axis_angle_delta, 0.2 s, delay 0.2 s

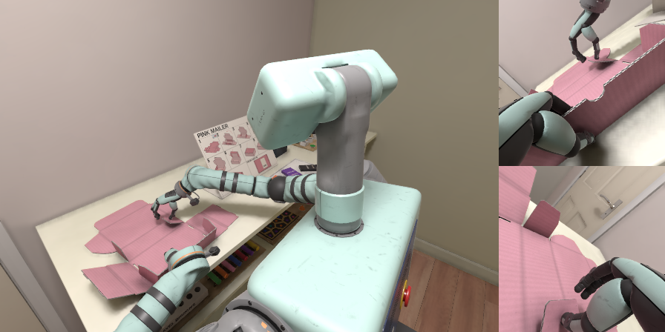R 653 -54 46, 16 16 -97, 67 71 22, 30, tips 13 18 104, 17 61 106, 3 61 105. L 452 38 17, 19 -21 -96, -98 -4 -19, 0, tips 13 -37 103, 18 -46 106, 4 -47 104. Base. Camera -26 303 632, 55 -69 -47, -78 -62 0

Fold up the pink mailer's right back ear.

right position: 0.1 -1.7 1.1; rotation: 0.74 -0.68 0.00 3.0; gripper: 3.0; thumb: 0.0 0.0 0.0; index: 0.0 0.0 0.0; middle: 0.0 0.0 0.0
left position: 0.1 0.0 -1.1; rotation: 0.36 0.93 0.02 0.9; thumb: 0.5 -3.1 -2.0; index: -0.3 2.7 -1.6; middle: 0.1 1.1 -0.5
base: 0.0 0.0 0.0
